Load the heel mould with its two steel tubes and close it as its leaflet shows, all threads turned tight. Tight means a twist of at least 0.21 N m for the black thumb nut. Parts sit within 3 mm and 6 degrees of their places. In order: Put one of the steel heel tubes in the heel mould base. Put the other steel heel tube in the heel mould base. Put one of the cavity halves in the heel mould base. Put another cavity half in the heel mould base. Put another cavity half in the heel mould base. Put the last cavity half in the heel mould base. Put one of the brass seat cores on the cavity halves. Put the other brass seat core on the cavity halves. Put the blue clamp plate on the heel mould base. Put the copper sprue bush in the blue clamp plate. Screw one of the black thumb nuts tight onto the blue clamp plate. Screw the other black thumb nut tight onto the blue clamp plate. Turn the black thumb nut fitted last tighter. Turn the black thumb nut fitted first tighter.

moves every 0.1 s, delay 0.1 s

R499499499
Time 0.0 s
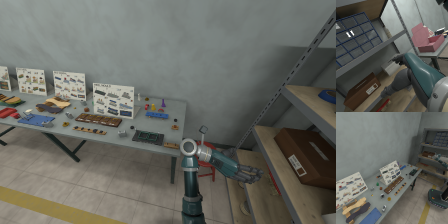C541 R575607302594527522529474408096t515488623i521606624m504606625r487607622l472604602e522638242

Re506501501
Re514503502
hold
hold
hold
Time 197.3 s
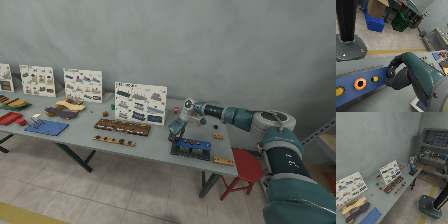C541 R514640349501600499424500435035t516522625i524572626m506572626r490541559l478540553e580567308

R498499500500444499500m500499500l500499502
R498498499499443499500r500500502l500500502
R499499498499443499500r500500502
R499499499500444499500r500500502e466490508
R499499500500444499500l500500502
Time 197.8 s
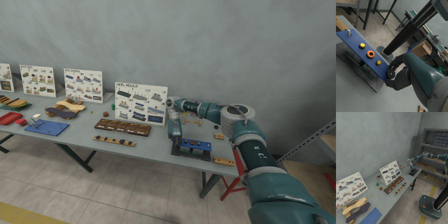C541 R514640348500600499516499401034t515522625i524571626m506571626r490540565l478539558e558567316

R499498500500443499500r500500501
R499499499500443499500
R498499499500444499500
R498499499500444499500
R499499499500444499500
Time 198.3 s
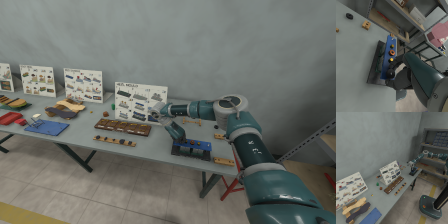C541 R514640349501600499589499454034t515522625i524571626m506571626r490540566l478539559e551559318

R499499499500444499500
R499499499499445499500
R498499499499445500500e522478494
R499499499499444500500
R499499498500444500500e538489488
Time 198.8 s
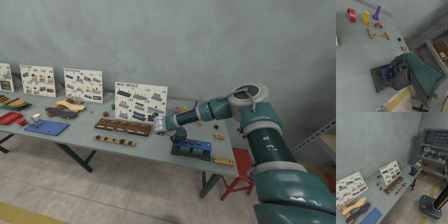C541 R514639349501600499585499552034t515522625i524571626m506571626r490540566l478539559e559548316

R499499498500445500500e546497484
R499500498500445500500e550506480
R499499499500444500500e553510475
R500499499500444500500e547505474
R500500499499445500500
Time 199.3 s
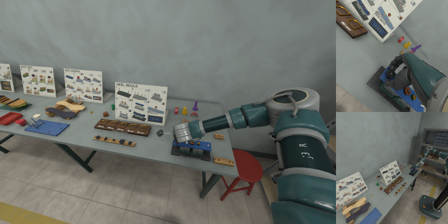C541 R513640349502600499488501599034t515522625i524571626m506571626r490540566l478539559e582547308

R500500500499449501500
R499498501500467501500
hold
R500499501500499501500
hold
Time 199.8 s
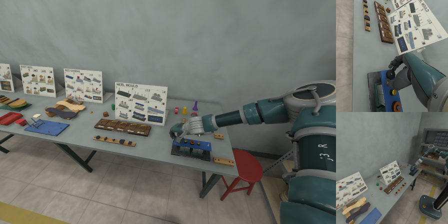C541 R513640349502600499434502575034t515522625i524571626m506571626r490540566l478539559e588540303

hold
R499500499500502500500t500503500i500497500m500497500
R499500499500503500500t500506500i500494500m500494500
R499500499500503500500i500494500e505510498
R499499500500505500500t500505500i500494500m500494500e508514497
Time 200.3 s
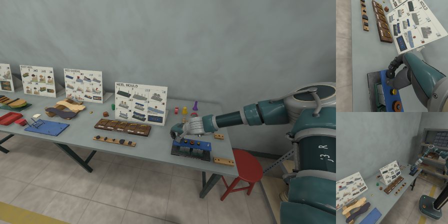C541 R514640349501600499436502577029t515524625i524569626m506569626r490540566l478539559e588541302

R499500499500511500500t500501500i500494500m500499500e510522496
R500500499501520500500t500507498i499496499m500496498
R500500499501535500500t501514496i499495498m499493497r500500497l501500498
R500500499500549500500t502520494i498492497m499490496
R499500500501555500500t502518495l501501497
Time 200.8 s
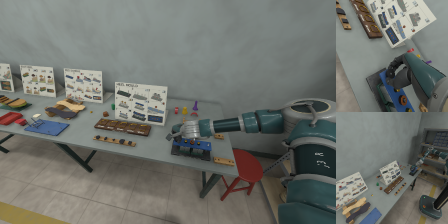C541 R514640349501600499472501596024t515527624i524565626m506566626r490540564l479539558e591551302

R499500500501556500500i499490497m500490496r500500497e461511524
R499499500501556500500t502518495l501500498
R499499500500556499500r500500497l500500498e455509521
R499500500500557499500
R499500499500557499500i498492498r500500497l500500498
